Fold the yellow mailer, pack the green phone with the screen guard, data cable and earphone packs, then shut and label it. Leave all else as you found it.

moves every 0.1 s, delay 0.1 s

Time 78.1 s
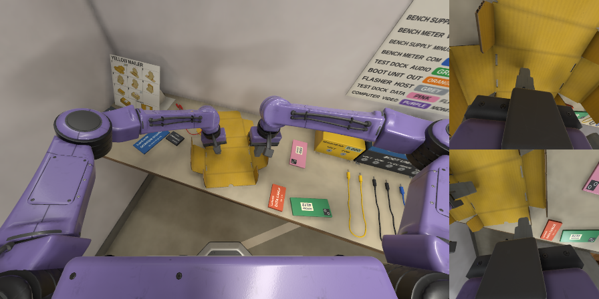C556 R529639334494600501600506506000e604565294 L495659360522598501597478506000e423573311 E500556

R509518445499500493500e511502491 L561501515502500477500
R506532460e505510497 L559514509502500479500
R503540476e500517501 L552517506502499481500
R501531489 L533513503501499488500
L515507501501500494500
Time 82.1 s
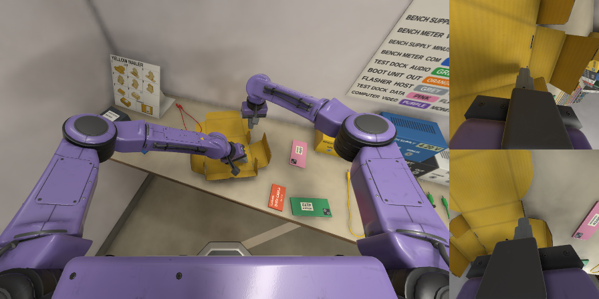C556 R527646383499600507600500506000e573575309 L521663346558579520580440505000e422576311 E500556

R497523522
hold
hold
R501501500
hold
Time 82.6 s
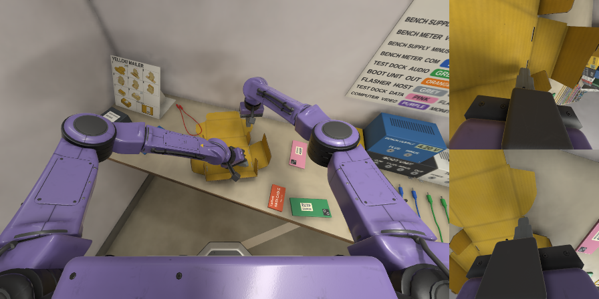C556 R526653391499599510600500506000e560581310 L521665344559578521579439505000e422576311 E500556

R500501500
R499509502500499500500 L500506502500499500500
R498519504500498500500 L501513504500498500500
R498525503 L502516504
R499524500 L501514502
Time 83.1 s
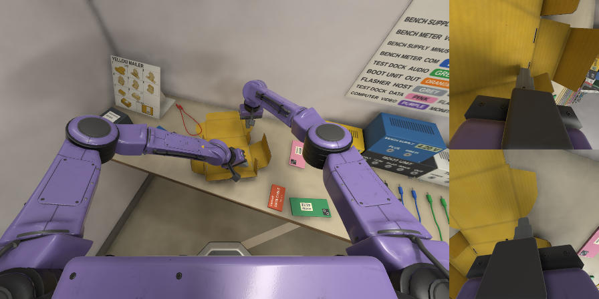C556 R526659392499599510600500508000e555585309 L522668345559578522579439506000e423578311 E500556

R501517495 L500509500
R501508491e521503501 L499505500500499500500
R502499490
R501492491
R501488488
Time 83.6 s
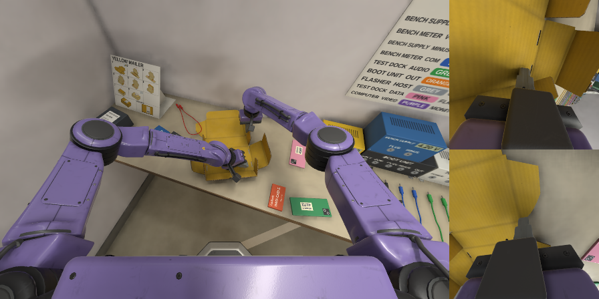C556 R526662389499599511600500508000e559586310 L522669345559577523578438507000e423579311 E500556

R501486485
R502486481
R502488479 L500504501
R503493477498499500500
R503497476
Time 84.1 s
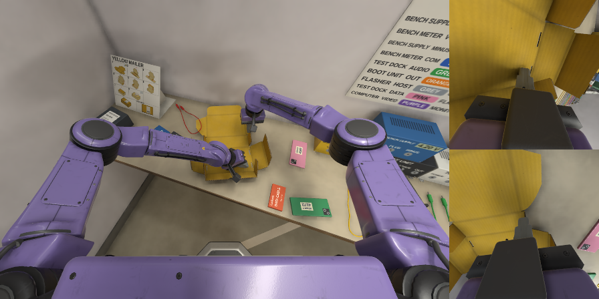C556 R527654382499599512600500508000e574578309 L522669345559577522578438507000e423579311 E500556

R503501475e521496495
R503504474e522499493
R503509473
R504513472
R504516473
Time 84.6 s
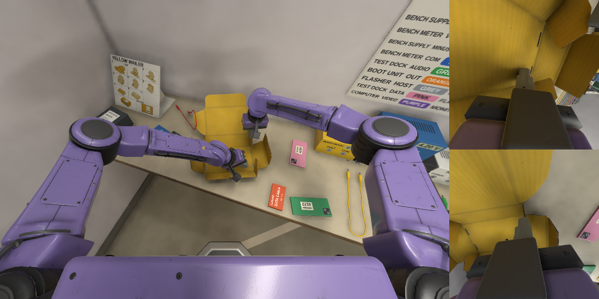C556 R527652370499599512600500509000e584574307 L522668345559577523578438507000e423579312 E500556

R504517476
R503516479
R503515481e512505494 L499504501500501501500
R503513487494500499500 L490500501501508504500
R502509495488500499500 L477495503503517508500e493478500
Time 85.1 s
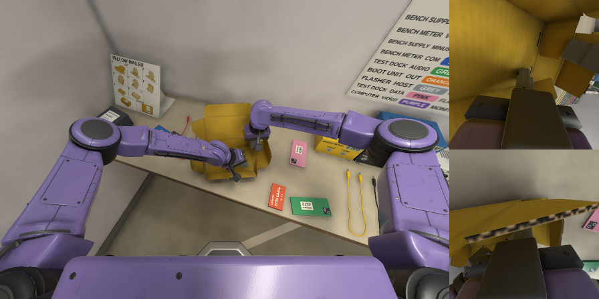C556 R528655361499599511600500509000e589574304 L522668345559577522578438506000e423579312 E500556

R500506500483500498500 L465490503505525512500e478485496
R499505500480500498500 L461484503506529513500e469497493
R498505500480500498500 L461481501506532514500
R499505500479500498500 L464479500506533514500
R499506500479500498500 L467477498506533514500
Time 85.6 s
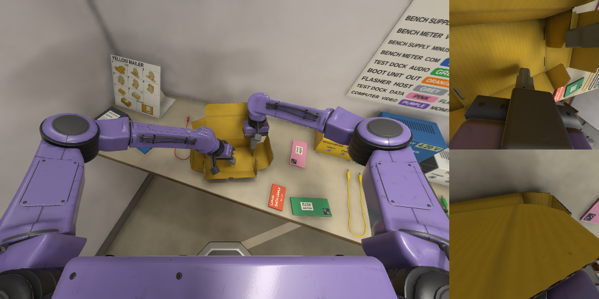C556 R528655360501598481600500508000e578577308 L504661346548588506582458462000e413573309 E500556

R499506500479500498500 L469475496506533515500
R498507499482500498500 L471473494506533515500e491482496
L473472492506533515500e493480496
R499508498494499499500 L474474491506532515540e494481496
L475479491506532515540
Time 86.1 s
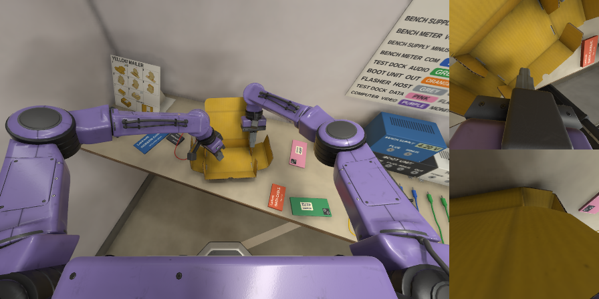C556 R528654361503592461600500508000e563581311 L492650343529596497561479424003e409567308 E500556

R500509498498499500500 L475487490506532515540
L473497490506533515528
L474509490505530514500e499497499
L478523492504525512500e500507501
R500508499 L485528498503517508500
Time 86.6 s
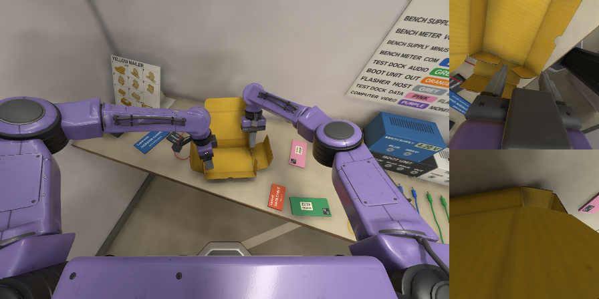C556 R527654361503592461600500508000e562581311 L479649338504600499516498401068e407561307 E500556

L491519509
L496508518
L498502523
L500502523
L500506524
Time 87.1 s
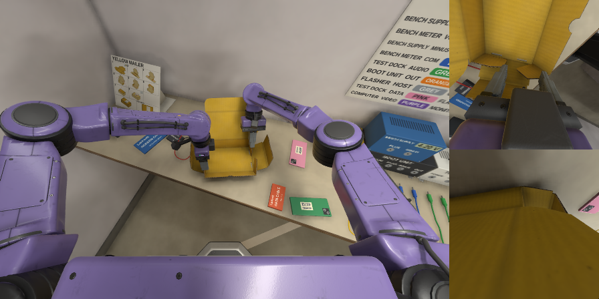C556 R528654361503592461600500508000e562582311 L477653344500600500509500400068e410564308 E500556

L500509523
L499513521e508513504
L499514516
L500512509
L500510504501500500483
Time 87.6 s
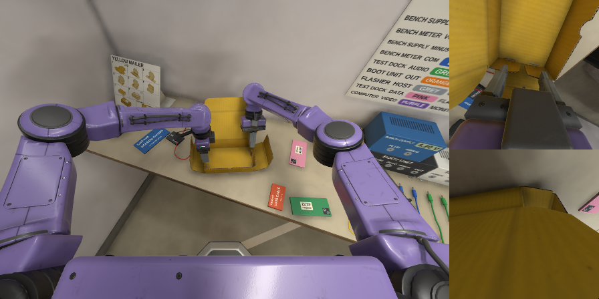C556 R527654361503592461600500508000e562581311 L477655352500600499509499400067e413567310 E500556

L500509501
hold
hold
R497498502503500500500
R491478506512500501500e528479499
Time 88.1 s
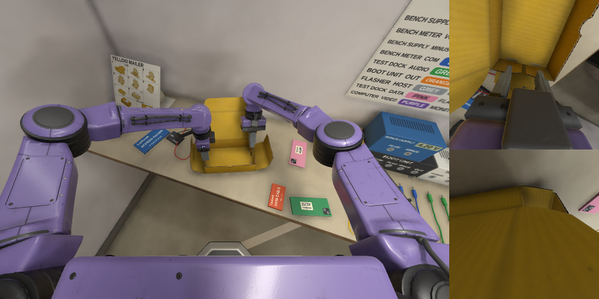C556 R527654361503592461600500508000e562581311 L477655352500600500508500400050e413567310 E500556

R491459509520500503540e545465496
R500449508523500506500e555463490
R518457502519501508500e560472483
R537473498511501510500e563487475
R552491496505501512500
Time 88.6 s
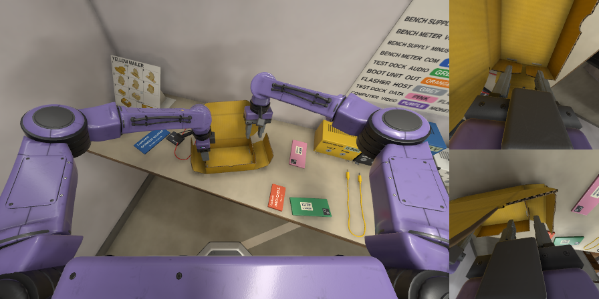C556 R529637362497599490600504508040e582569307 L477656352500600501509501400050e413567309 E500556

R559502498502500512500
R556515500501501513500
R545530503502501513500e532522475
R531544503502501513500e522529480
R517552503502500512500e511531487
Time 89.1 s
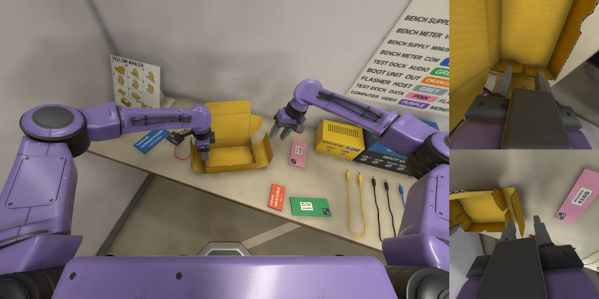C556 R552643361476597495597524508040e605572293 L477655352500600501509501400050e413567309 E500556

R507545502502500509500
R501527501501500505500
R499510501
R499502501
hold
